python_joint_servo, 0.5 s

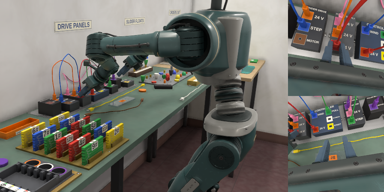R joints 89 52 -104 122 36 -68 84, 514 -193 939, 70 0 -72, 1 -100 1, 34. L joints 84 8 -111 78 39 -61 94, 611 -3 864, 71 -1 -70, 0 -100 0, 18. Torso joints 391. Base. Camera -257 1203 1282, 40 -87 -28, -90 -43 4
right.servo_j([1.548, 0.915, -1.818, 2.131, 0.627, -1.181, 1.472])
right.gripper.move(0.034)
left.servo_j([1.469, 0.140, -1.942, 1.364, 0.672, -1.063, 1.648])
left.gripper.move(0.018)
torso.move(0.391)
base.move(0.000, 0.000, 0.000)

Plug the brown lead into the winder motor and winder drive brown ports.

right.servo_j([1.605, 0.963, -1.860, 2.152, 0.755, -1.105, 1.174])
left.servo_j([1.539, 0.192, -1.920, 1.545, 0.711, -1.173, 1.675])
left.gripper.move(0.028)
